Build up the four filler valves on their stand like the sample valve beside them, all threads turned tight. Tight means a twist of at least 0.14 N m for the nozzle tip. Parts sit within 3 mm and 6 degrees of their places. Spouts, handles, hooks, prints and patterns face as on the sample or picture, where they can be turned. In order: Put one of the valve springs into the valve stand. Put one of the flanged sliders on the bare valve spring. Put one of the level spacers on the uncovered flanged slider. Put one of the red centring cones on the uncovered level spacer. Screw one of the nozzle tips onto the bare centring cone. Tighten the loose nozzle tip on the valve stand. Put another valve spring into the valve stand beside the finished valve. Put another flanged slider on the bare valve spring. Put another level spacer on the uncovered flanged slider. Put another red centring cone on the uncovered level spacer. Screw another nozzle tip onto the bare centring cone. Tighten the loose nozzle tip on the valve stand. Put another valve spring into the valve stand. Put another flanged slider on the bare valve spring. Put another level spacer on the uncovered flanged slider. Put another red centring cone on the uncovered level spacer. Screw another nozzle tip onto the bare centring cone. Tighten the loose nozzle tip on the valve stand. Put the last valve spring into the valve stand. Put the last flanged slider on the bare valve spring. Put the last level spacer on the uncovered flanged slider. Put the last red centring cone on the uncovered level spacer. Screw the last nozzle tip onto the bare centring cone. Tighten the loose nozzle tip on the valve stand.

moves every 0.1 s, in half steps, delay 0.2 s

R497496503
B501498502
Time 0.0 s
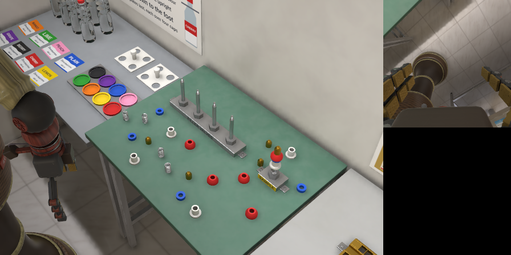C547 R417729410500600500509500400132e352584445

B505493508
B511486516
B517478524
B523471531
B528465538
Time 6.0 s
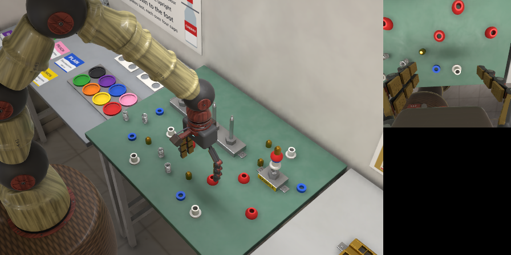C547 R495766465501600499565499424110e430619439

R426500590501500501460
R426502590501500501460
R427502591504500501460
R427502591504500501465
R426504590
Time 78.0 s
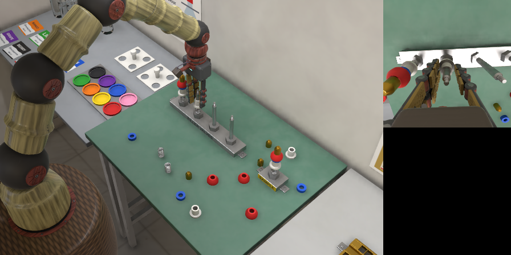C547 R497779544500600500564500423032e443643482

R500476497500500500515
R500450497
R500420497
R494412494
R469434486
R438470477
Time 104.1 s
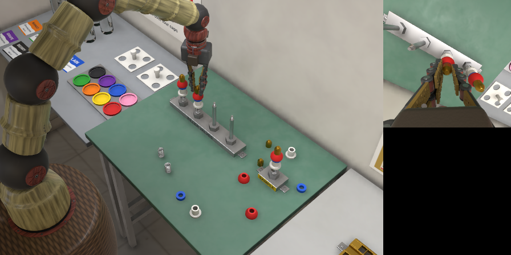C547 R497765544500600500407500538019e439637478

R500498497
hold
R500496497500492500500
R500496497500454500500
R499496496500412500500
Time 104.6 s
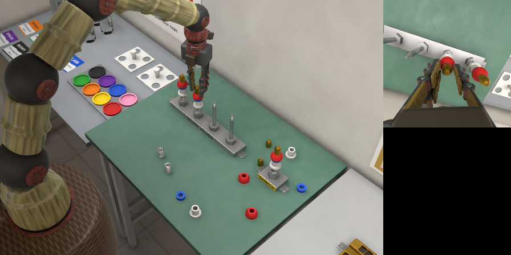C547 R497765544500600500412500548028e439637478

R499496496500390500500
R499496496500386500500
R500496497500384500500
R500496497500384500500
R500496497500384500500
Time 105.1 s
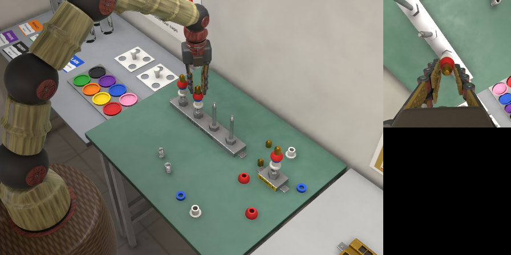C547 R497765544500600500405500468028e439637478

R500496494500386500500
R500496494500386500500
R500496497500384500500
R500496497500384500500
R500496497500384500500
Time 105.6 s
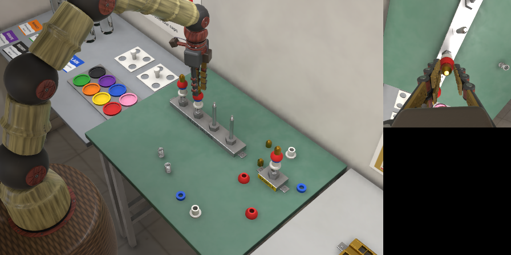C547 R497765544500600500470500405028e439637478

R500496497500386500500
R500496497500386500500
R500496497500384500500
R501496496501384499500
R500496497501384499500
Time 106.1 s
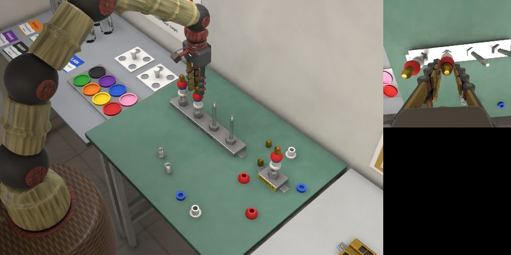C547 R497765544500600500575500434028e439637478

R500496497499386499500
R500496497499386499500
R500496497500384500500
R500496497500384500500
R500496497500386500500
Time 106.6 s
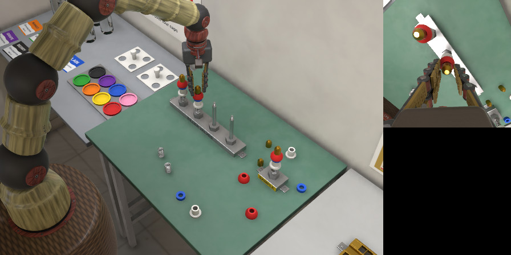C547 R498765544500600500595500532028e439637478

R499496499500386500500
R499496499501384499500
R499496499501384499500
R500496497500384500472
R500496497500386500500
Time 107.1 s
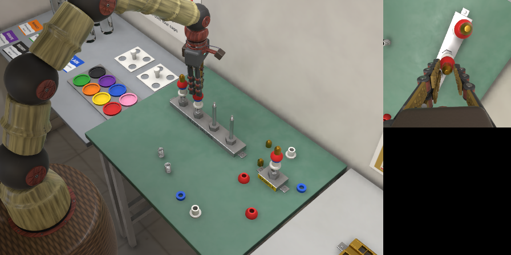C547 R498765544500600500520500598028e439637478

R500496497500394500500
R499496496500432500500
R499496496500472500500
hold
hold
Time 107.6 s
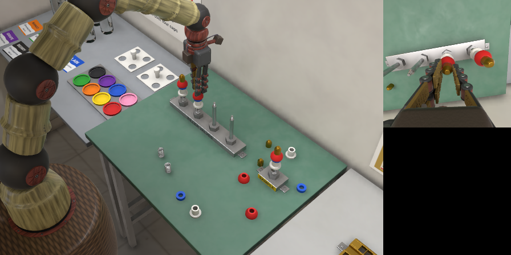C547 R498764544500600500442500581020e439637478

hold
hold
R499496496500548500500
R499496496500594500500
R500496494500614500500
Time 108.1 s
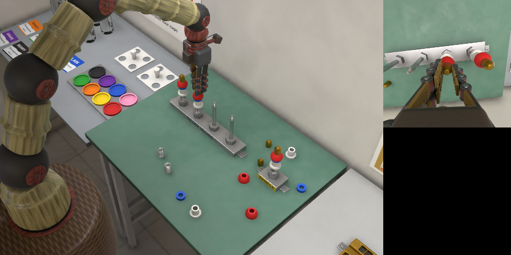C547 R498764544500600500441500581019e439637478

R500496494500616500500
R500496494500616500500
R499496496500616500500
R499496496500616500500
R499496496500616500500
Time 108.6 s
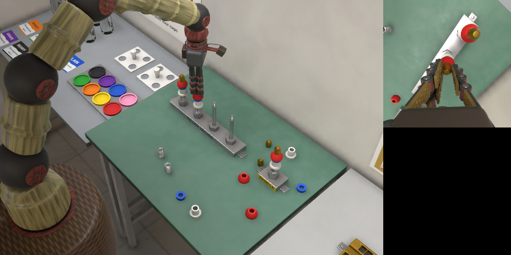C547 R498764544500600500531500595019e439637478

R499496496500616500500
R500496497501616499500
R500496497501616499500
R500496497503616500500
R500496497503616500500
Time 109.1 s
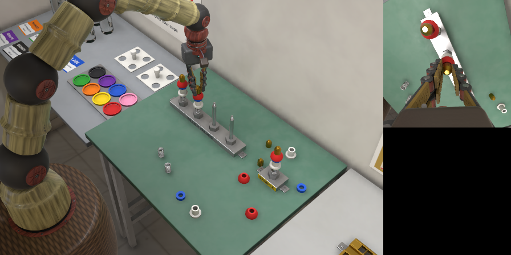C547 R498765544500600500599500510019e439637478

R500496497500614500500
R500496497500614500500
R500496497501616501500
R500496497501616501500
R500496497501616499500
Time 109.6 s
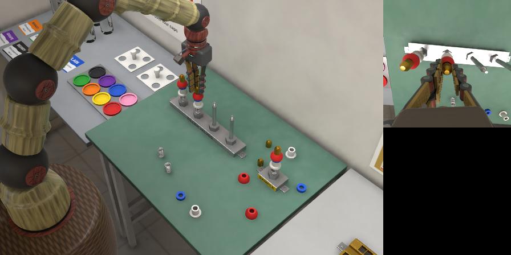C547 R497765544500600500559500419019e439637478

R500496497501616499500
R500496497500616500500
R500496497501614501500
R501496496503614500500
R501496496500616500500
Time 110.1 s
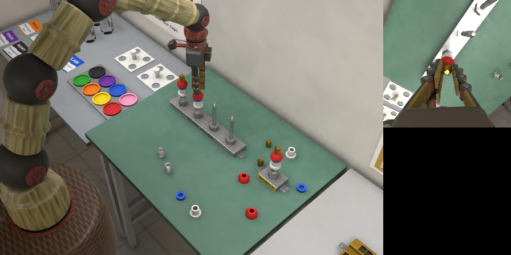C547 R497765544500600500459500409019e439637478

R500496497500616500500
R500496497500616500500
R501496496500614500500
R501496496500614500500
R501496496500608500510
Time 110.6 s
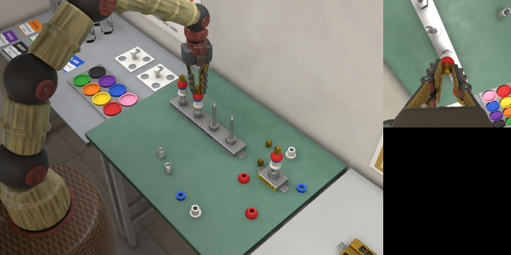C547 R497765544500600500401500489019e439637478

R501496496500570500508
Re508496511
R499496496500504500500
hold
hold
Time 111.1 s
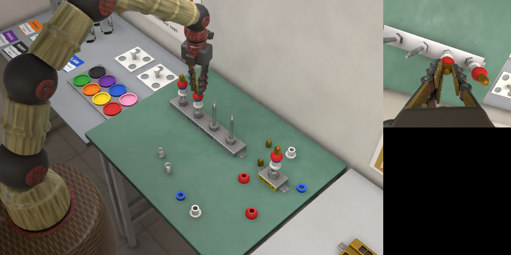C547 R498765544500600500413500549023e439637478

R500496497500492500500
R500496497500454500500
R500496497500412500500
R499498496500388500500
R499496496500384500500
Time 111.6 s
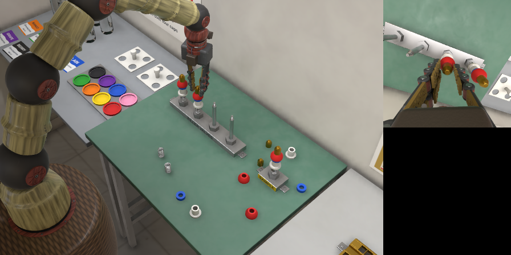C547 R498765544500600500404500529027e439637478

R499496496500384500500
R500496497500386500500
R500498497500386500500
R500496497500384500500
R499496496500384500500
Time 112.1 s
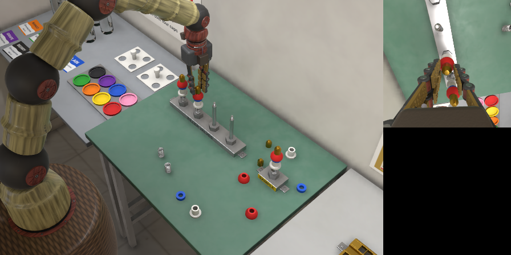C547 R497765544500600500427500432027e439637478

R499496496500386500500
R499498496500386500500
R501496496500384500500
R501496496500384500500
R500496497500384500500
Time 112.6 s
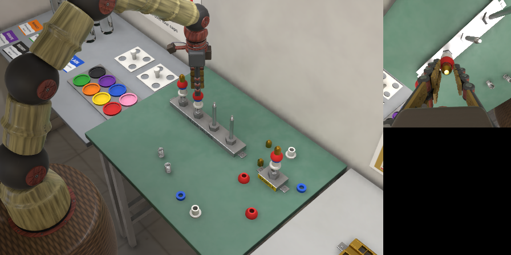C547 R497765544500600500522500402027e439637478

R500498497500386500500
R500496497500386500500
R500496497500384500500
R500496497501384499500
R500498497501384499500
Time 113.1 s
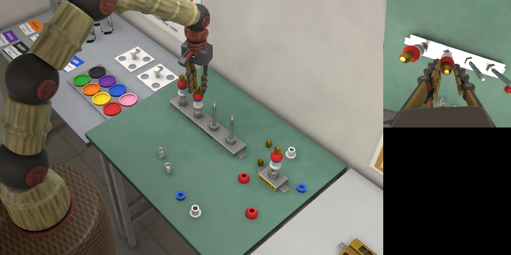C547 R498765544500600500595500470027e439637478

R500496497500386500500
R500496497499386499500
R500496497500384500500
R499498499500384500500
R500496497500386500500
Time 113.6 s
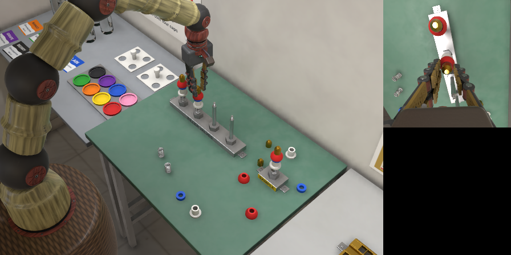C547 R498765544500600500574500567027e439637478

R499496499501386499500
R499496499501384499473
R499498496500384500500
R499498496500392500500
R500496497500432500500
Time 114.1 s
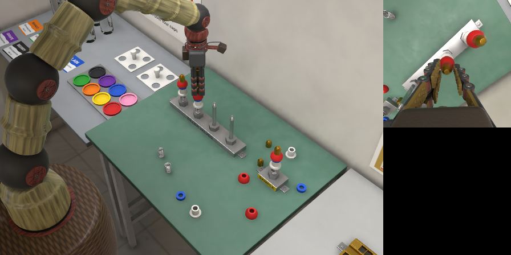C547 R498765544500600500479500598027e439637478

R500496497500474500500
hold
hold
hold
hold
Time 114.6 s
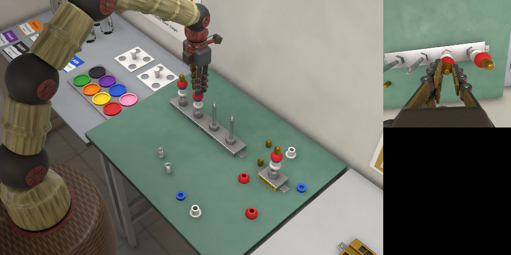C547 R498765544500600500441500581020e439637478

R500496494500546500500
R500496494500592500500
R500496494500614500500
R500496494500616500500
R500496494500616500500
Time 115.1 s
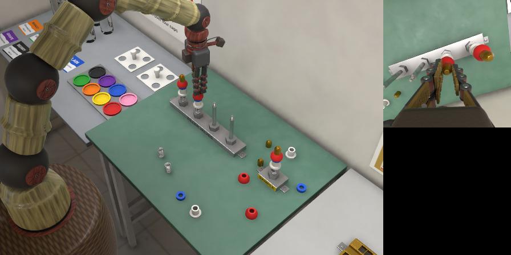C547 R498765544500600500469500595019e439637478

R500496494500616500500
R499496496500618500500
R499496496500618500500
R499496496501616501500
R499496496501614501500
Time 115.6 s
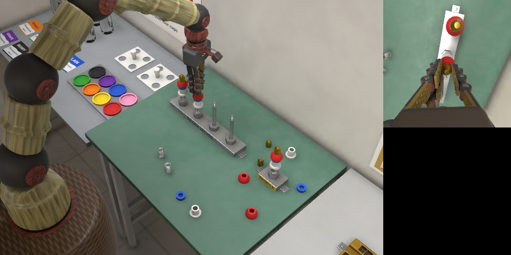C547 R498765544500600500567500574019e439637478

R499496496501616501500
R499496496501616501500
R499496496501616501500
R500496497501616501500
R500496497501616501500
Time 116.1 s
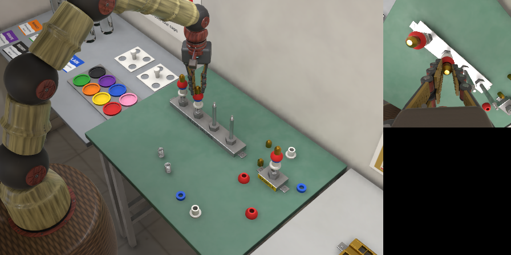C547 R498765544500600500595500469019e439637478

R500496497501614501500
R500496497501614501500
R500496497501616501500
R500496497503616500500
R500496497503616500500
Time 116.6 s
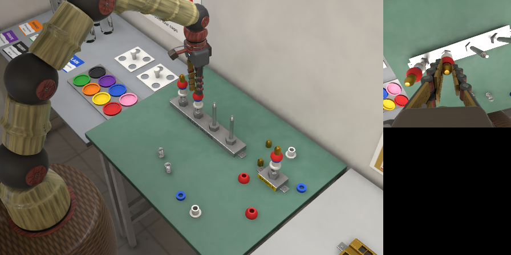C547 R497765544500600499521499402019e439637478

R500496497503616500500
R500496497503614500500
R500496497501614499500
R500496497501616499500
R501496496501616499500
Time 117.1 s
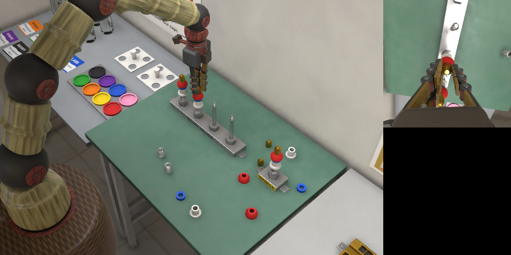C547 R497765544499600500426499432019e439637478

R501496496501616499500
R501496496500614500500
R501496496500608500510
R501496496500570500509
hold
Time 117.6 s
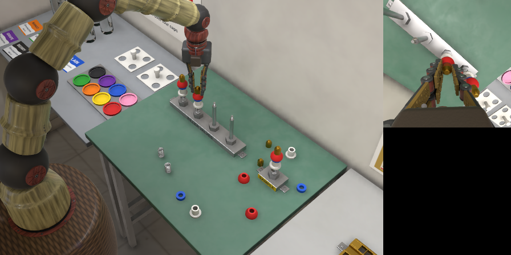C547 R497765544499600500404499529019e439637478

hold
hold
hold
R499496499500492500500
R497496497499454499500
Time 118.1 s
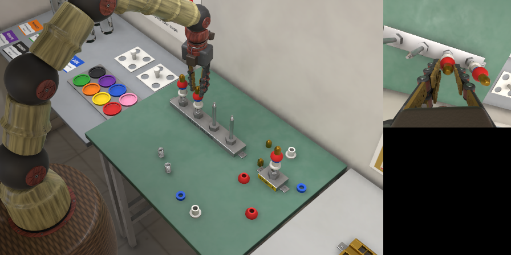C547 R498765544500600500413499549028e439637478

R497498497499412499500
R499498496500390500500
R500496497500386500500
R500496497500384500500
R499496496500384500500
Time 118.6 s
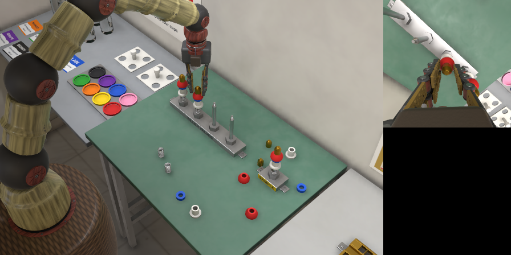C547 R497765544500600500401500488028e439637478

R499496496500386500500
R500496497500386500500
R500496497500384500500
R501498496500384500472
R501496496500386500500
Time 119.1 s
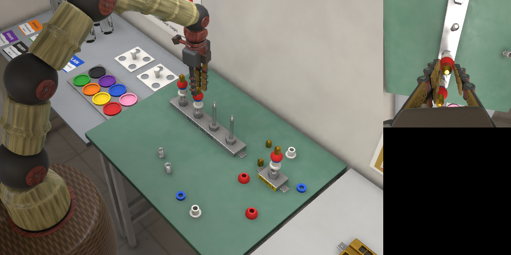C547 R497765544500600500460500408028e439637478

R499496496500394500500
R499496496500432500500
R499496496500472500500
R500496497
hold
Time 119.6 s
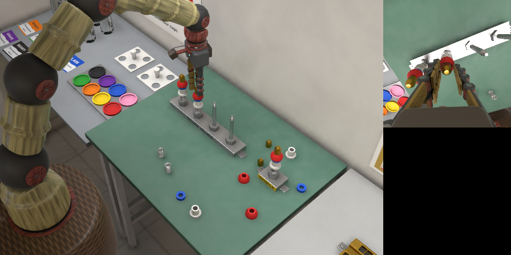C547 R497765544500600500540500408028e439637478

hold
hold
hold
hold
hold
